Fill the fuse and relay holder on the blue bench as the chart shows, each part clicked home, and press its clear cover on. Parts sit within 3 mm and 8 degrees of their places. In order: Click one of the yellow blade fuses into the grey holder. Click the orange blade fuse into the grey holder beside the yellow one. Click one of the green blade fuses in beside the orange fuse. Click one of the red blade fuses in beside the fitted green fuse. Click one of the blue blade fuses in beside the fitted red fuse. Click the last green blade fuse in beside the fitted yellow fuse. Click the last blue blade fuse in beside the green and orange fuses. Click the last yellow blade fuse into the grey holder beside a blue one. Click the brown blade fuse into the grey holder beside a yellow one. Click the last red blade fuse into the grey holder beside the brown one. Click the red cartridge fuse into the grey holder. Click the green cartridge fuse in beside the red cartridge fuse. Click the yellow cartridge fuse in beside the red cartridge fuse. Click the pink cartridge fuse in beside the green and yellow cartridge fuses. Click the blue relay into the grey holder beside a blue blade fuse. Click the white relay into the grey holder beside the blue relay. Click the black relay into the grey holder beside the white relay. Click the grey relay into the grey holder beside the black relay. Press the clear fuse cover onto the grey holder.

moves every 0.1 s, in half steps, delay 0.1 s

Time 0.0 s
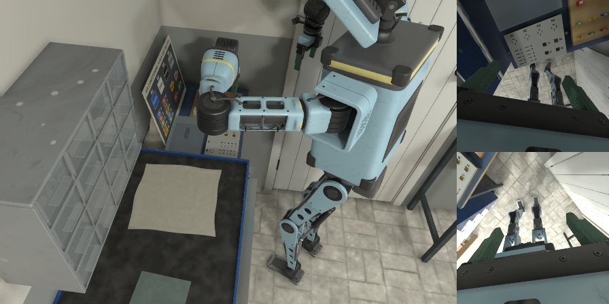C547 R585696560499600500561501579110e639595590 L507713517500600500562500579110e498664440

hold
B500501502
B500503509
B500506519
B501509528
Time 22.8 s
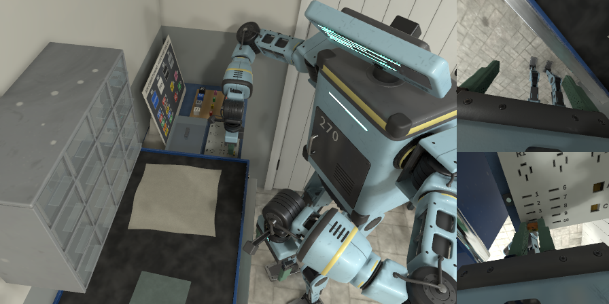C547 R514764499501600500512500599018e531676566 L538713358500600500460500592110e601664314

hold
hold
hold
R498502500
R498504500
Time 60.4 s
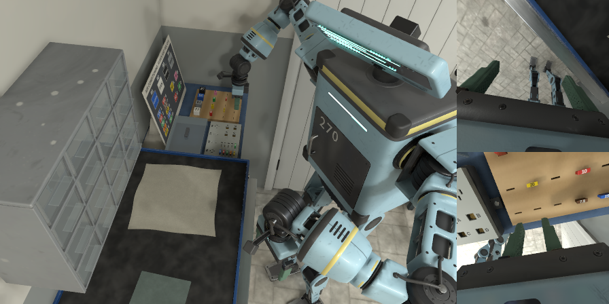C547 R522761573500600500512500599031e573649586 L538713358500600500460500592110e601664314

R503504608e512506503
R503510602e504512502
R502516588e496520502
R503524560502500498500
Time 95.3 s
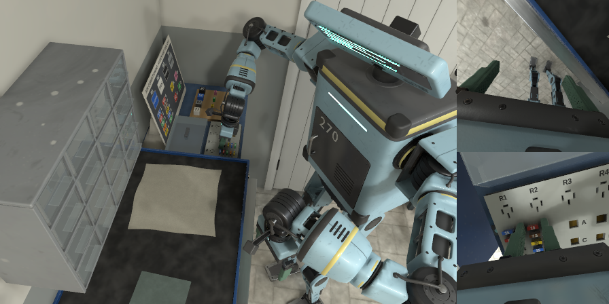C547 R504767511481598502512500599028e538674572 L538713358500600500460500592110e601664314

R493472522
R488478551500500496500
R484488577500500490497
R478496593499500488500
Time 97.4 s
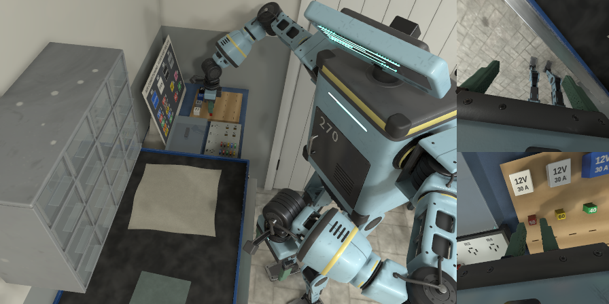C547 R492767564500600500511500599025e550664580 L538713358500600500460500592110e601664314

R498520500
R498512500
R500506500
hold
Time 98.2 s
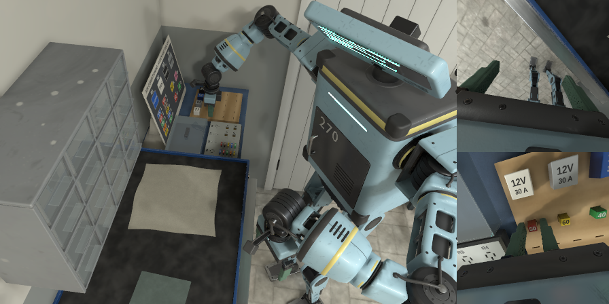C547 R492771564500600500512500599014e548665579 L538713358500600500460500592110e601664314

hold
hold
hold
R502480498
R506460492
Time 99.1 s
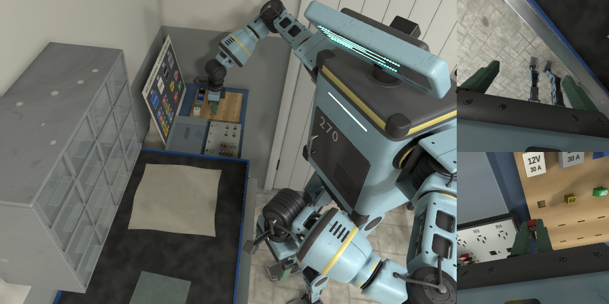C547 R499761554500600501512500599013e554660582 L538713358500600500460500592110e601664314

R560496413
R562500413
R560504417
R550506425
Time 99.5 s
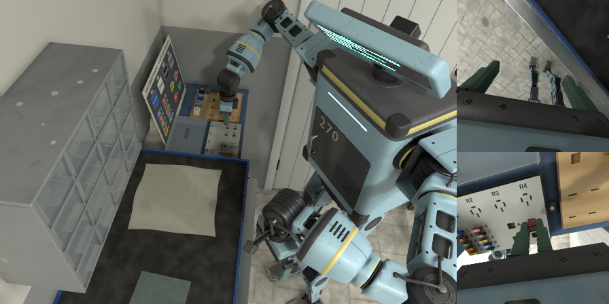C547 R512761535500600501512499599013e554661582 L538713358500600500460500592110e601664314

R537510444
R524514465
R511510483
hold
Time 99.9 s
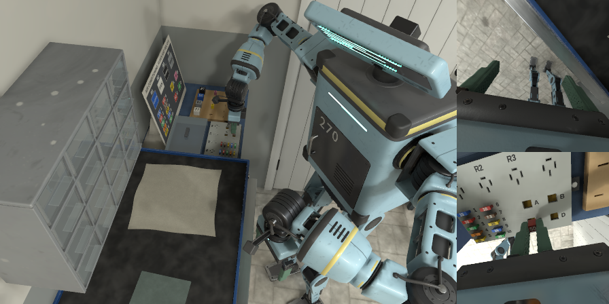C547 R518763527500600501512499599013e550664580 L538713358500600500460500592110e601664314

R502502500
hold
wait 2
R500502500
R500506500
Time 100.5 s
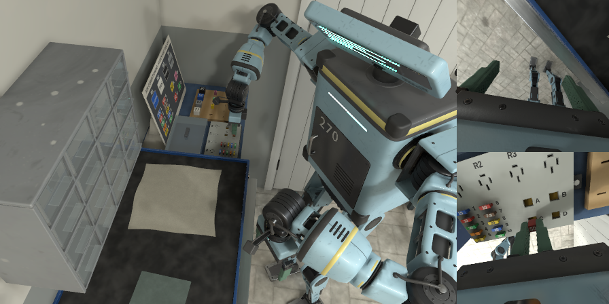C547 R518763527500600500512500599013e550664580 L538713358500600500460500592110e601664314

R500508500
R500508500
R500510500
R500512500
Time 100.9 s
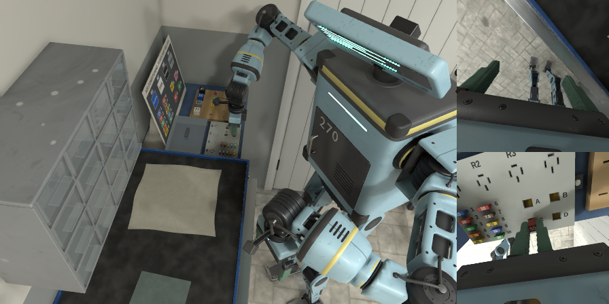C547 R518765527500600501512499599013e550664580 L538713358500600500460500592110e601664314

R500514500
R500516500
R500520500
R500522500
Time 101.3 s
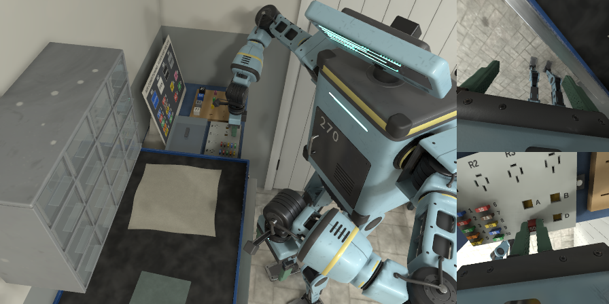C547 R518766527500600501512499599013e549665579 L538713358500600500460500592110e601664314

hold
hold
R500506500
R500498500
R500496500
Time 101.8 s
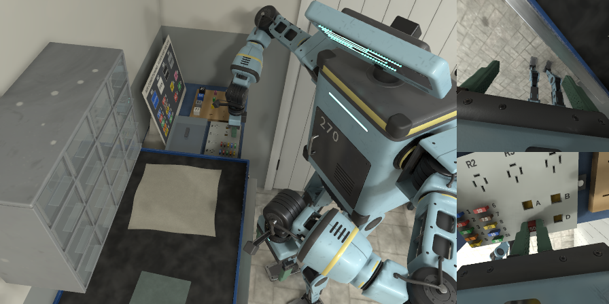C547 R518767527500600501512499599013e548665579 L538713358500600500460500592110e601664314

hold
hold
hold
R500500500
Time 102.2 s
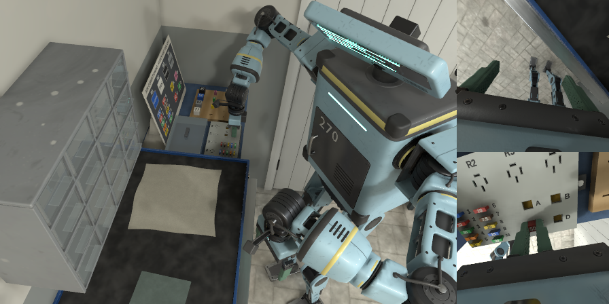C547 R518767527500600500512500599013e549665579 L538713358500600500460500592110e601664314

hold
hold
hold
R500500500500500500510
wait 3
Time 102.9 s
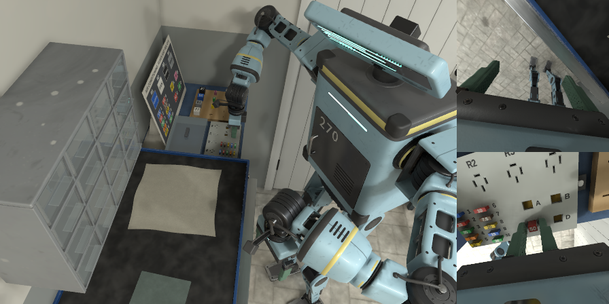C547 R518767527500600500512500599023e549665579 L538713358500600500460500592110e601664314

hold
R500486502
R496470506
R487470531
R479480559500500500503
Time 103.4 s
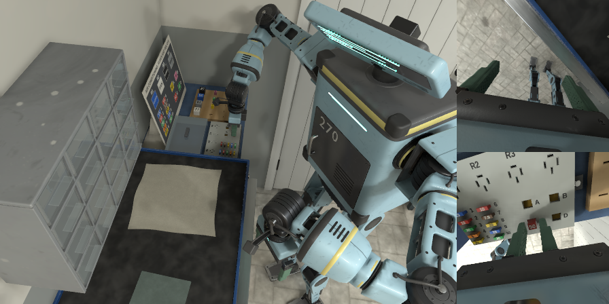C547 R517763528500600500512500599023e552662581 L538713358500600500460500592110e601664314

R470490582
R464498594
R463500600
R465500600
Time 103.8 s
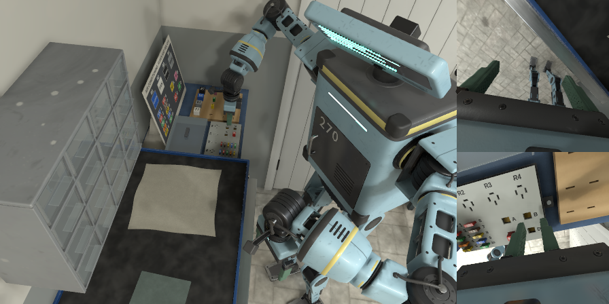C547 R511761546500600500512500599026e558657583 L538713358500600500460500592110e601664314

R465500600
R463502598e510502504
R463502598
R463502598
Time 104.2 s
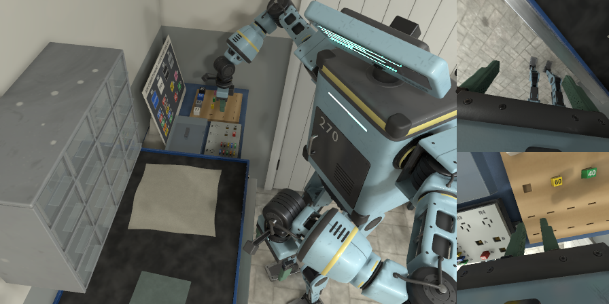C547 R503761568500600500512500599026e560657584 L538713358500600500460500592110e601664314

R466506594
R470510586
R477516563
R486520539
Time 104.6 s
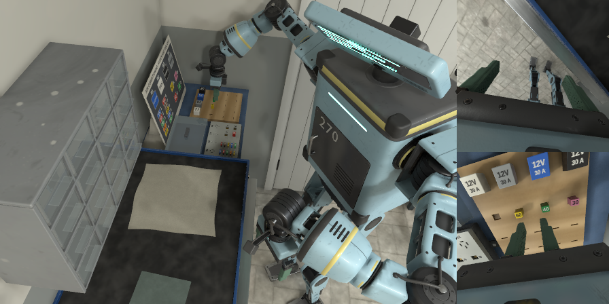C547 R496762587500600500512500599026e556660582 L538713358500600500460500592110e601664314

R493516520
R498508508
hold
hold
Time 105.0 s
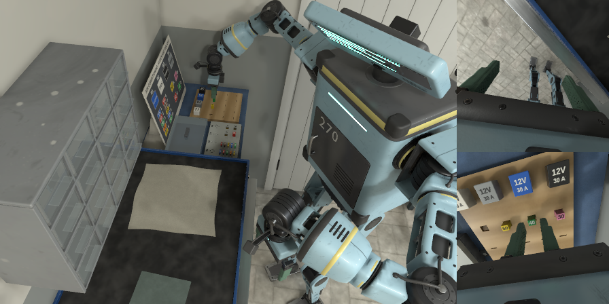C547 R495765591500600500512500599026e554661582 L538713358500600500460500592110e601664314

hold
R500512498500500498500
R500524498
R500526498
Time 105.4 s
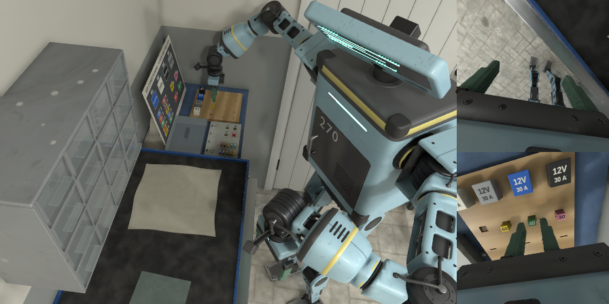C547 R495768590500600500512500599026e552662581 L538713358500600500460500592110e601664314

R500518500
R500512498
R500508500
hold
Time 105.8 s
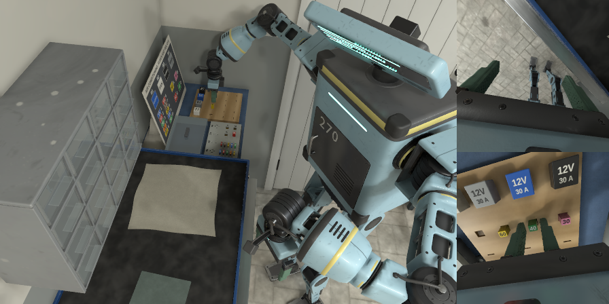C547 R495771590500600500512500599026e551664580 L538713358500600500460500592110e601664314

hold
R500500500500500500474
hold
hold
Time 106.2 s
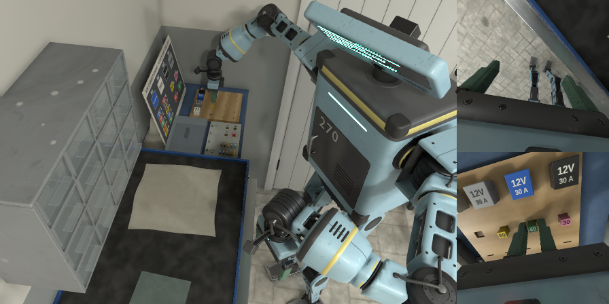C547 R495771590500600500512500599015e551664580 L538713358500600500460500592110e601664314

hold
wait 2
R502478498
R504458492
R514452465
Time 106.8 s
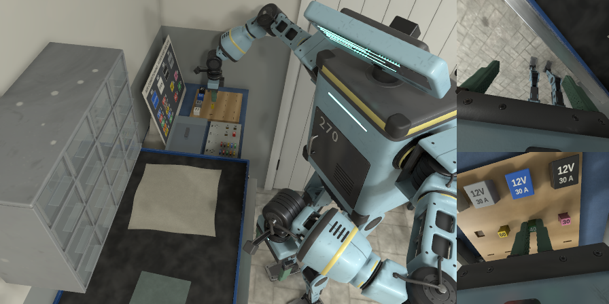C547 R495770590500600500512500599013e552663581 L537713358500600500460500592110e601664314

R529460439
R538474418
R544488406e524482507
R545496402e518490505
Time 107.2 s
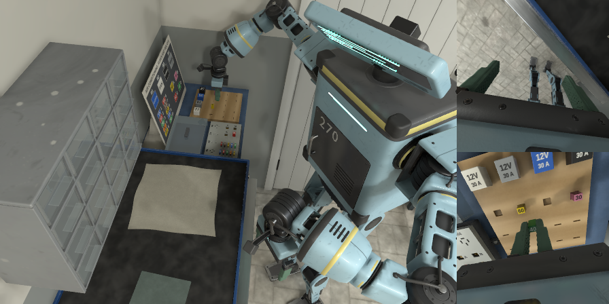C547 R502761576500600501512499599013e560656584 L538713358500600500460500592110e601664314

R547498400e512494503
R545500404
R545502404
R544502408
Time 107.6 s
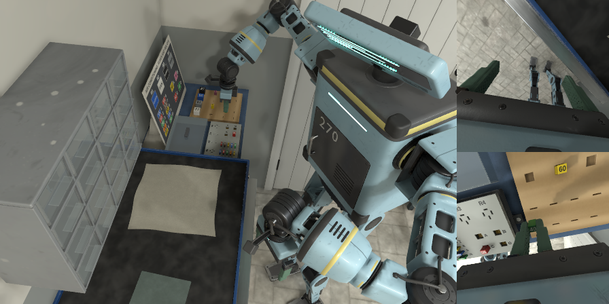C547 R511761555500600501512499599013e561655584 L538713358500600500460500592110e601664313

R538504418498500500500
R529510439
R518514461
R509510482
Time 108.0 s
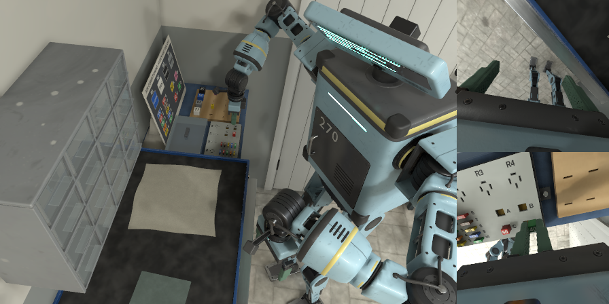C547 R518762539500600500512500599013e557658583 L538713358500600500460500592110e601664313

R504506494
hold
hold
hold
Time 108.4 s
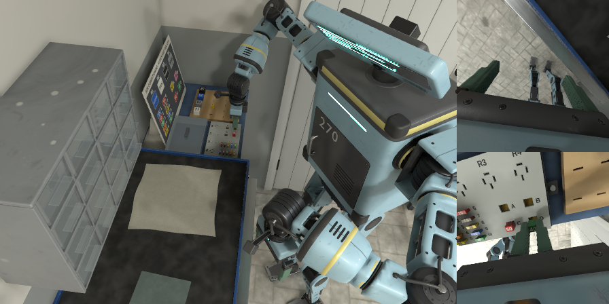C547 R519763538500600500512500599013e556658583 L538713358500600500460500592110e601664313

R498504502
R498506502
R500508500
R500508500
R500510500
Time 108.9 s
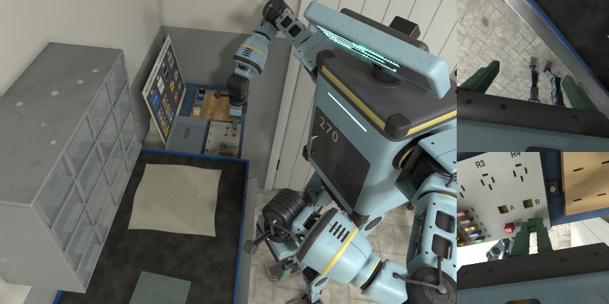C547 R519765538500600500512500599013e556659582 L538713358500600500460500592110e601664313

R500512500
R498514500
R498516500
R498520500
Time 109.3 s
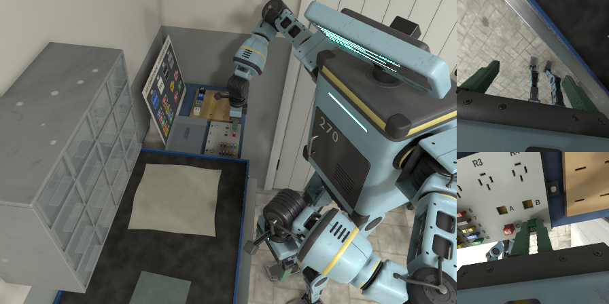C547 R519766538500600500512500599013e555660582 L538713358500600500460500592110e601664314

R500522500
hold
hold
R498506500
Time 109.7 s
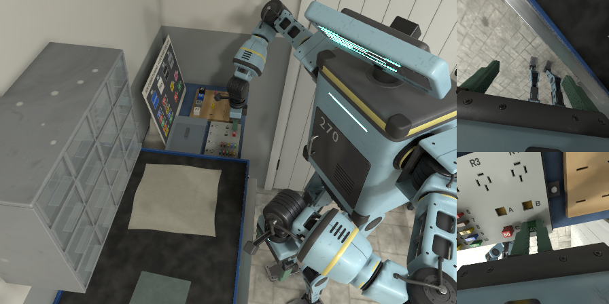C547 R519767538500600500512500599013e554660582 L538713358500600500460500592110e601664314

R498498500
hold
R498498500
hold
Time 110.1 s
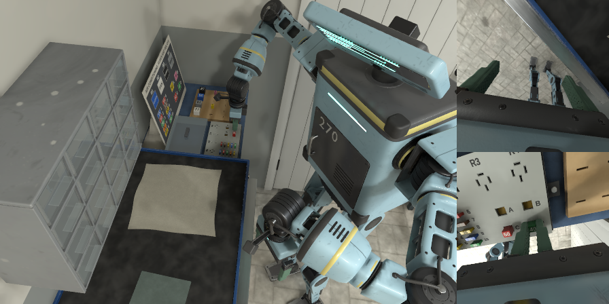C547 R519767538501600500512500599013e554660582 L538713358500600500460500592110e601664313

hold
R498498500500500500510
hold
hold
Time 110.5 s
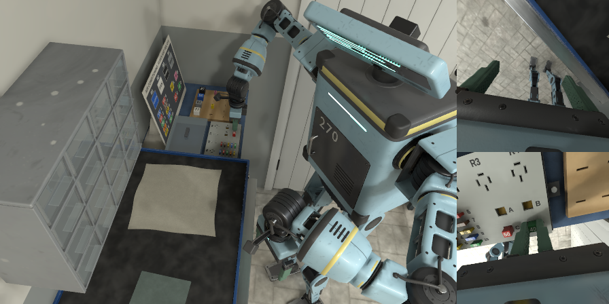C547 R519767538501600500512500599023e554660582 L538713358500600500460500592110e601664313

hold
R502496502
R500482504
R494470508
R479474531500500500503
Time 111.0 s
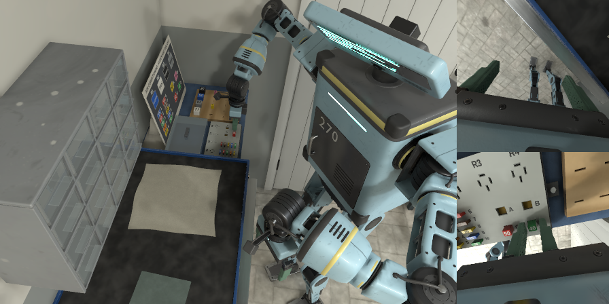C547 R519764538500600500512500599023e556658583 L538713358500600500460500592110e601664313

R461482560
R448492581e516494505
R440498589
R438502591
